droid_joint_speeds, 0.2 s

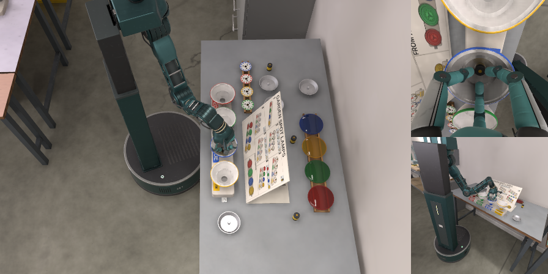R joints 79 26 106 22 -95 156, 214 -444 115, 2 -2 -100, -71 71 -3, 27, tips 0 -21 152, 18 11 153, -20 12 153. Torso joints 652. Base. Camera -110 -1200 1741, 14 45 -88, 94 -35 -3

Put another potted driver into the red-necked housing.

[-0.01, 0.21, 0.11, 0.01, -0.34, 0.14, 0.80, 0.000, -0.009, 0.000, 0.007, 0.004, 0.000, 0.000, 0.000, 0.000, 0.000, 0.000, 0.000, 0.00]
